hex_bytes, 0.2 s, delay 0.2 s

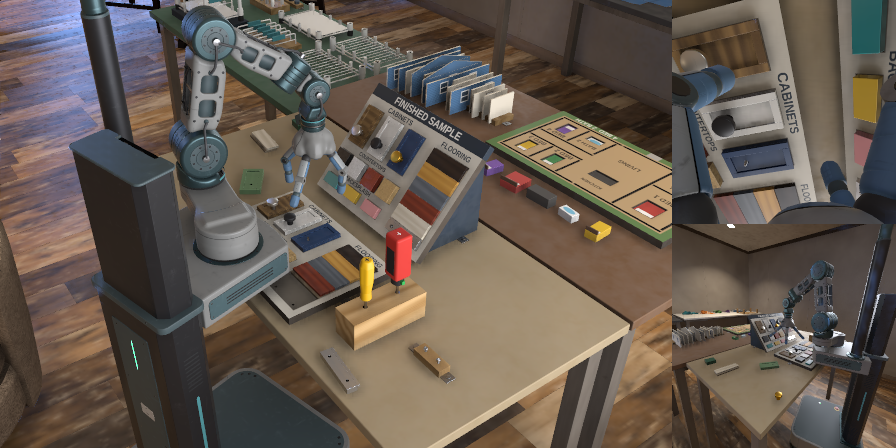R -66 1026 1626, 0 100 0, 92 0 -38, 122, tips 0 -70 158, 124 0 139, 0 70 157, -124 0 138. Base. Camera 1137, -1 58 82, 100 1 0

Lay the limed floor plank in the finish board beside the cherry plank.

A4367B8588007F5474357800800800800800800800800800800800800800800800
